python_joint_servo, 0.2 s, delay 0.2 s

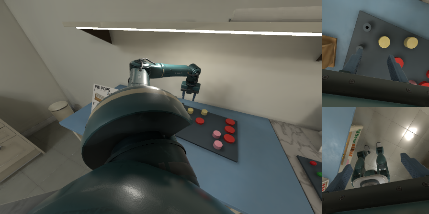R joints 128 41 -92 116 -54 97 -103, 327 -131 403, 0 0 -100, 0 -100 0, 110. L joints 88 88 -97 80 -98 74 -131, 391 635 155, 10 17 -98, 82 -57 -1, 57. Torso joints 481. Base. Head 75 39. Camera 51 83 571, 20 76 -62, 97 -25 0
right.servo_j([2.241, 0.709, -1.608, 2.021, -0.937, 1.701, -1.796])
right.gripper.move(0.110)
left.servo_j([1.538, 1.541, -1.688, 1.400, -1.703, 1.298, -2.292])
left.gripper.move(0.057)
torso.move(0.481)
base.move(0.000, 0.000, 0.000)
head.move(1.316, 0.674)

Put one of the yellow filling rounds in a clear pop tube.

right.servo_j([2.240, 0.709, -1.608, 2.020, -0.937, 1.702, -1.796])
left.servo_j([1.472, 1.287, -1.764, 1.209, -1.707, 1.120, -2.297])
head.move(1.314, 0.674)
